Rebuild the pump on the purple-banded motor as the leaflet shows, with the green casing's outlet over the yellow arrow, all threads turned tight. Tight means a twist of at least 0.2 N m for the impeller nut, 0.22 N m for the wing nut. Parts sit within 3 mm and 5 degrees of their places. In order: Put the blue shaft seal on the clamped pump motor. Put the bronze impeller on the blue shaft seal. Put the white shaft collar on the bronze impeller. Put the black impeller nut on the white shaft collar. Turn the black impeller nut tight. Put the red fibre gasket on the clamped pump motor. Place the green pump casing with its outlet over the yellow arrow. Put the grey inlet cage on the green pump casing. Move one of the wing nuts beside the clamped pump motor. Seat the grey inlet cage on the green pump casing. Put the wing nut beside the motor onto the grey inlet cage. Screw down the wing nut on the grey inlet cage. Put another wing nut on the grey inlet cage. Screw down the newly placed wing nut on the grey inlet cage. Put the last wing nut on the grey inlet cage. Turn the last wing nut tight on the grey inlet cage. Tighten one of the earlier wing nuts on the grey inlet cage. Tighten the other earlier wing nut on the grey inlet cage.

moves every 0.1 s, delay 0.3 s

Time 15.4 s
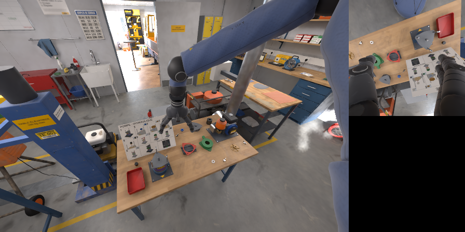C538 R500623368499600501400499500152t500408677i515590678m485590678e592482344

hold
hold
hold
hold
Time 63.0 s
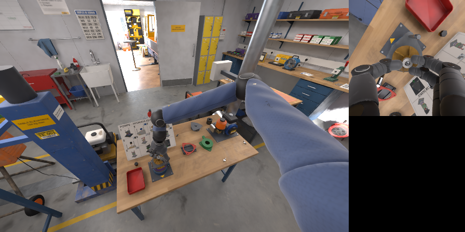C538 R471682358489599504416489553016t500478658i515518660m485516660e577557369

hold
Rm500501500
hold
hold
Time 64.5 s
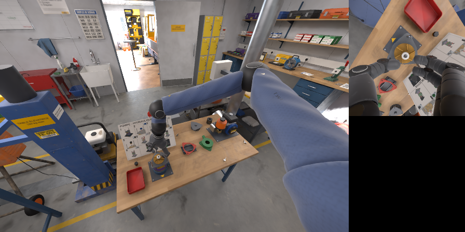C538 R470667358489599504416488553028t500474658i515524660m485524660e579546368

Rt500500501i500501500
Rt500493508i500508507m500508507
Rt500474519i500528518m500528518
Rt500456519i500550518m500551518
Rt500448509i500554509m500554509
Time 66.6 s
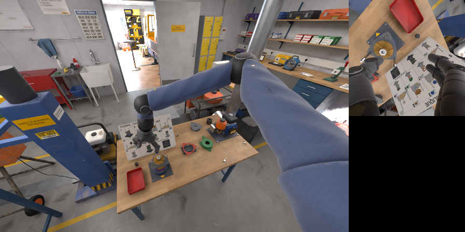C538 R450656363482597518409477534109t500430677i515561678m485561678e564537369

R462516508501491496500t500510500i500488500m500488500
R472527506493493491500t500510500i500488500m500488500
R485535504488496488500t500510500i500488500m500488500
R494540502486499488500t500512500i500490500m500489500e466523498
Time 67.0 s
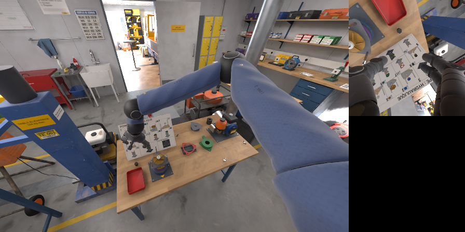C538 R432654367471590531407466513084t500440677i515546678m485547678e552537369

R497543501487500488500t500512500i500495500m500495500
R498542500489500489500t500512500i500496500m500496500
R499540499491500491500t500512500i500498500
R499535499494500493500t500504499i500495499m500495499
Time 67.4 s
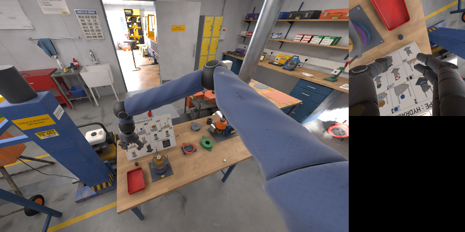C538 R425669368485598515402483510056t500453677i515532678m485532678e536545368

R499529499497500496500t500503500i500499500m500499500
R500521499t500505499i500498500m500498500e492513497
R500514499500500500500t500511498i500494499m500494499
R500506500t500501500i500501500m500499500
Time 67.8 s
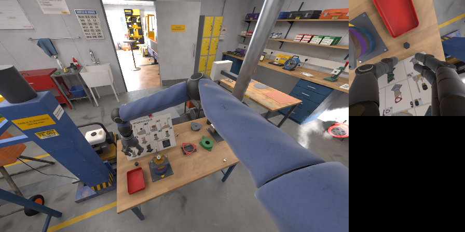C538 R424687368499600501401499511039t500467677i515528678m485528678e524557366

Rt500498501m500503501
R500499499i500504501m500504501
hold
Rm500501500
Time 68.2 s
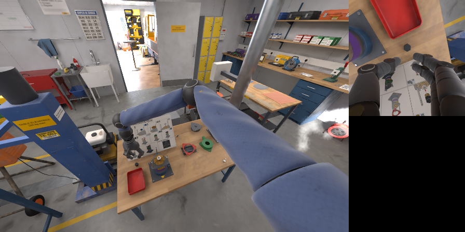C538 R424696368500600500401500511028t500474675i515524677m485524677e521563365

R500498499
hold
hold
hold
hold
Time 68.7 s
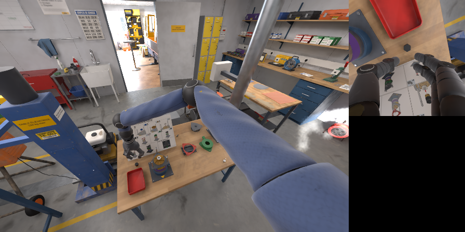C538 R424696368500600500401500511036t500470677i515528678m485528678e521563365

R500499499
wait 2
R501508495500499500500
R501518491500497500500
R500525488500496500500
R500526489500496500500
R501524491
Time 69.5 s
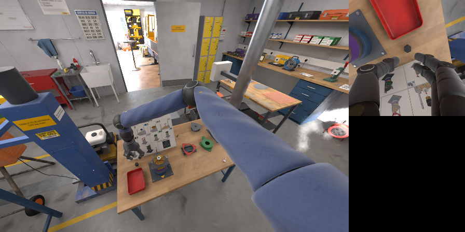C538 R425699367500600500400500510036t500470677i515528678m485528678e521564365

R500518496e498512498
R500515498e497509498
R500513499
R499507499
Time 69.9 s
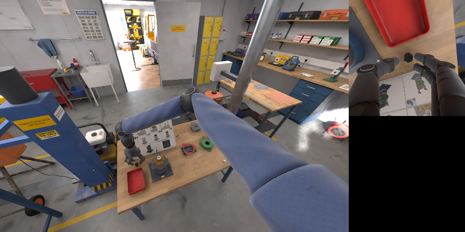C538 R425710364500600499400500505036t500470677i515528678m485528678e520572364

hold
hold
hold
Rt500505500i500495500m500495500
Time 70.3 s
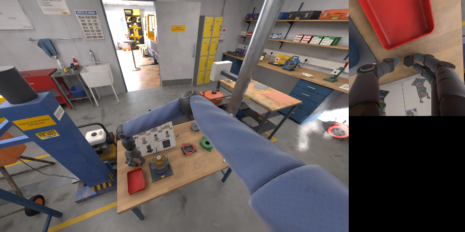C538 R425714364500600499400500506036t500470677i515528678m485528678e518575363

hold
Rt500505500i500495500m500495500
Rt500505500i500495500m500494500
Rt500505500i500495500m500495500
Rt500505500i500495500m500494500
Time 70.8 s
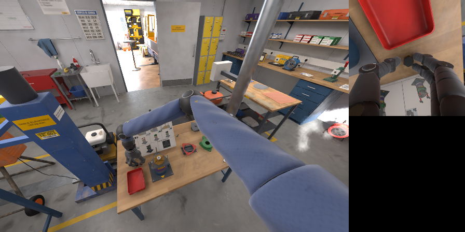C538 R425714364500600500400500506027t500474677i515524678m485524678e518575363

Rt500502500i500494500m500494500
Ri500499499m500499499
Rt500509497i500494498m500495498
Rt500516494i500489496m500490496
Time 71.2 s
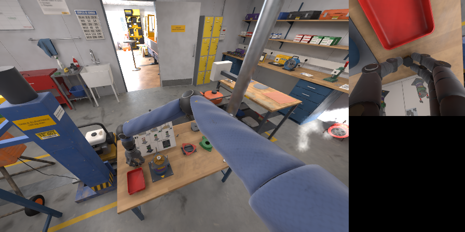C538 R425714364500600500400500506018t500479677i515520679m485519679e518575363

Rt500520491i500485494m500486494
Rm500485494
R500497499t500519492i500484494m500484494
R500495499
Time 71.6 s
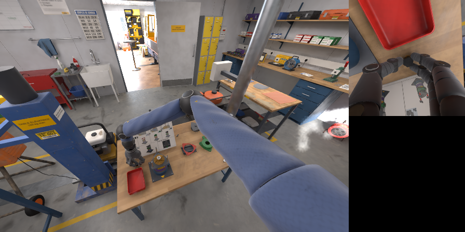C538 R425714364500600500400500506015t500481676i515519678m485518678e518575363

R500493499
R500490499
R500488499
R500487499
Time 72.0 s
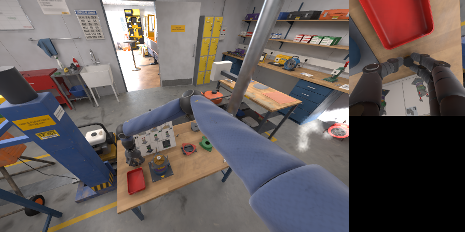C538 R425713364500600500400500505014t500482676i515519678m485517678e519574363

R500488499500499500500
R500490499
R500494499
hold
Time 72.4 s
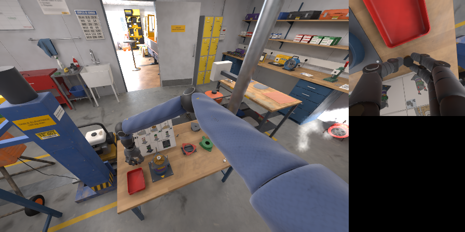C538 R425708363500600500400500505014t500482676i515519678m485517678e519571364

R500498500
hold
hold
hold
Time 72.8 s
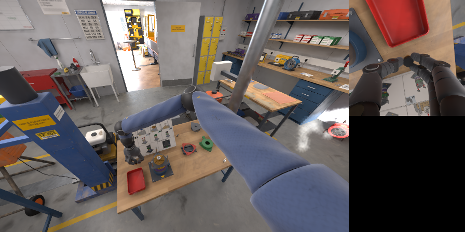C538 R425706363500600500400500505014t500482676i515519678m485517678e520570364

R500489499
R501477498500498500500e503482502
R504462499500490500500
R507453498500480500500
R510455497500471500500
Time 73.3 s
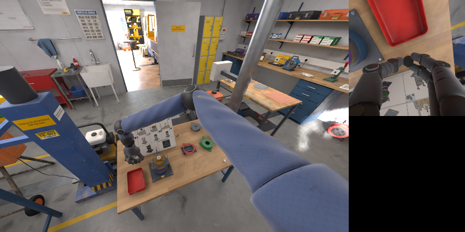C538 R425703363500600500400500504014t500482676i515519678m485517678e520569364

R512463497500465500500e508458501
R513471497500463499500
R513478498500462499500
R512483498500462500500
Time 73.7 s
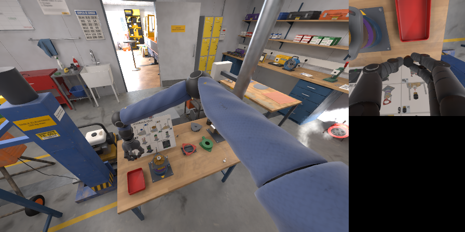C538 R428686363500600500404500471014t500482676i515519678m485517678e524553366

R512486497500463500500e503473497
R513488496500462499500e501472496
R513490497500462499500e502475496
R513491497499463499500e502478496
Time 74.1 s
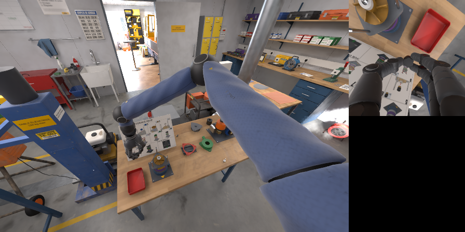C538 R434677362500600501436500423014t500482676i515519678m485517678e527538366

R513491497499463499500e503478496
R512491497500462500500e503477495
R513492497500462500500e504478495
R513491497500462500500e502478494
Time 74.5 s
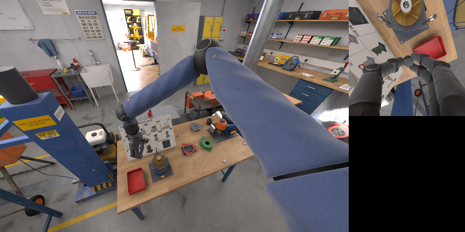C538 R440673361500600501487501401014t500482676i515519678m485517678e528526364

R512490497500462499500e500476493
R512491497500463499500e500478493
R512492497500463500500e509489498
R513491498500462500500e515496501
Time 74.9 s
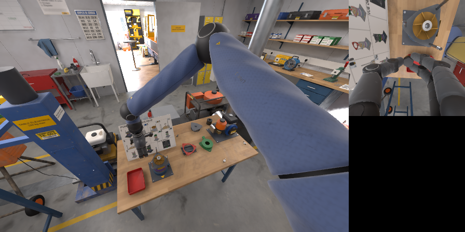C538 R445669360500600501544501410014t500482676i515519678m485517678e529515361

R513492497500462499500e511491499
R513491497500462499500e503483494
R512491497500462499500e500480492
R511491496500462499500e506486495
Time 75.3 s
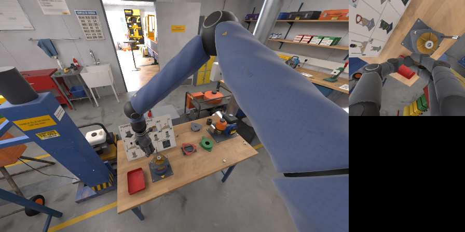C538 R451666360500600502585501448014t500482676i515519678m485517678e532508360

R511491496500463499500e514496501
R513492497500463499500e514494500
R513492499500462499500e504485494
R512492497500462499500
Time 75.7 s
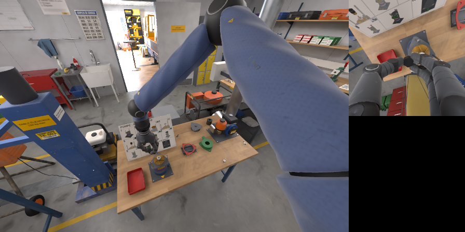C538 R457662359500600502600500503014t500482676i515519678m485517678e534500357

R511491496500463499500e509491497
R512492496500462499500e516498501
R512493497499462499500e511494498
R512494498500463499500t500517493i500483493e503488494
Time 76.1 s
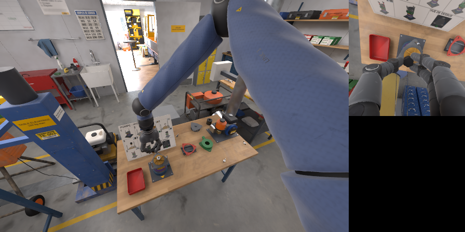C538 R462659358500600503582498557014t500482676i515519678m485517678e536494355

R511497497500463499500
R509505497500469499500
R506515497500478499500
R503523498500488499500
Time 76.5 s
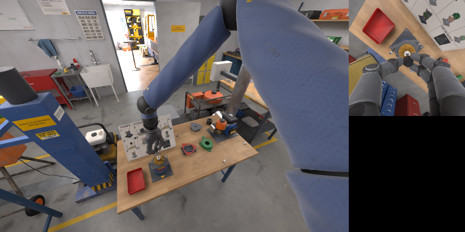C538 R468657357499600503539498592014t500481676i515518678m485517678e540490353

R501526499
R499523500
R499517499e502522510
R499508498e506516508
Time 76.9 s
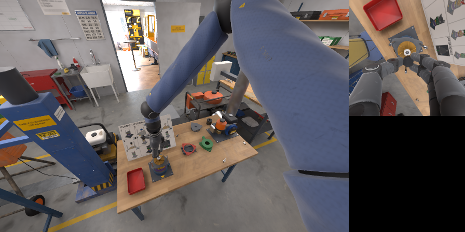C538 R471665357500600503511497599014t500481676i515518678m485517678e538492354

Re503507504
hold
hold
hold
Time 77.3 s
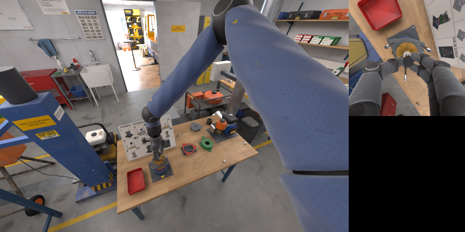C538 R471671357500600503512497599014t500481676i515518678m485517678e538500357

hold
hold
R499500499501496500500t500523489i500479491m500481492
R498501498501491500500t500525489i500478491m500480492
R497502498502489501500
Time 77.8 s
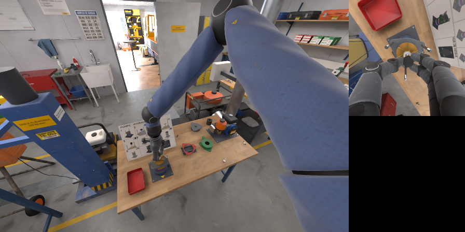C538 R471671357500600503512497599014t500481676i515518678m485517678e538500358

R497503498502489501500
R498503498501493500500
R499504499
R499503500500504500500
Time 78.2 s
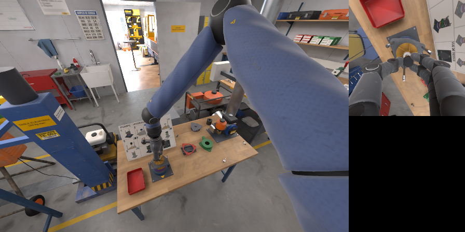C538 R470672357499600504501496600013t500482676i515518678m485517678e537499357

R499501499500510500500
R499501498500513500500
R499501498500513500500
R498501498500513500500
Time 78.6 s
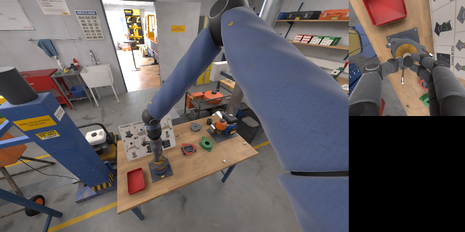C538 R470674357499600505497495600013t500482676i515518678m485517678e536500358

R497501498501514500500e509515507
R496501498501514500500e515522510
R497500500500513500500e513518508
R498499501500513500500
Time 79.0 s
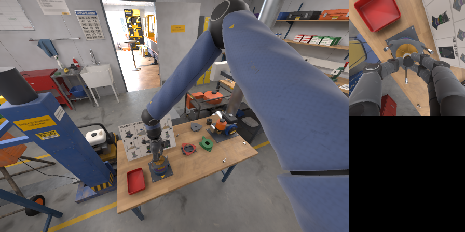C538 R470674357499600505516495599013t500482676i515518678m485517678e537502359

R498499502501513500500m500479491
R499499501501513500500
R500499500500513500500
R500499499500513500500
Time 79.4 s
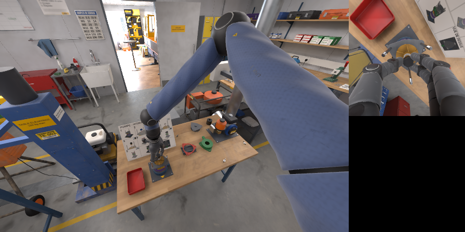C538 R469674356500600505535495593013t500482676i515518678m485517678e542509361

R499499498501514500500
R498499498501514500500
R497499498500514500500
R497500499500522500500
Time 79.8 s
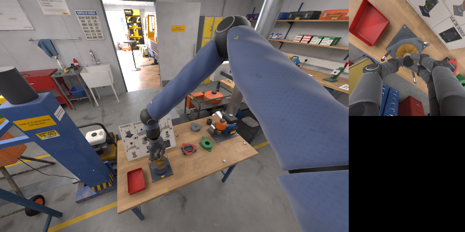C538 R470674357501600505553495585013t500482676i515518678m485517678e544511363

R498500500501530500500e501511503
R498500500501534500500
R498501500500535500500
R498501501500534500500
